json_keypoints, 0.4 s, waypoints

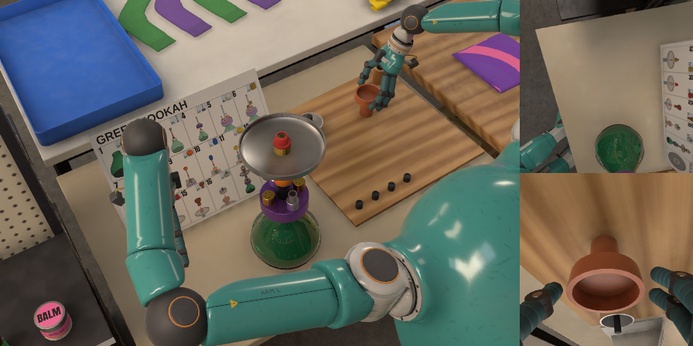R 590 -299 84, 17 40 -90, -92 40 1, 85, tips 0 -52 145, 12 51 147, -12 50 147. L 453 403 273, 0 0 -100, 93 -36 0, 126, tips 0 102 126, 12 -100 130, -12 -103 128. Base. Camera -228 661 1231, 53 -37 -76, -63 -78 -5
{"right": {"points": [569.8, -347.4, 192.1, 638.3, -320.0, 83.7, 541.6, -278.0, 84.5], "thumb": [0.0, -52.0, 145.3], "index": [11.5, 50.8, 146.9], "middle": [-11.5, 50.3, 147.0]}, "left": {"points": [452.6, 402.7, 393.0, 521.2, 376.9, 273.1, 384.8, 429.3, 272.8], "thumb": [0.0, 101.8, 125.6], "index": [11.5, -100.3, 129.9], "middle": [-11.5, -102.6, 128.3]}, "base": [0.0, 0.0, 0.000]}

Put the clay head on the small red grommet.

{"right": {"points": [570.0, -347.1, 190.8, 636.1, -318.8, 82.5, 544.4, -278.9, 83.1], "thumb": [0.0, -47.0, 145.3], "index": [11.5, 46.8, 146.9], "middle": [-11.5, 47.3, 147.0]}, "left": {"points": [452.6, 402.8, 392.5, 521.1, 376.9, 272.7, 384.8, 429.4, 272.4], "thumb": [0.0, 102.3, 125.2], "index": [11.5, -101.6, 129.0], "middle": [-11.5, -102.5, 128.4]}, "base": [0.0, 0.1, 0.000]}
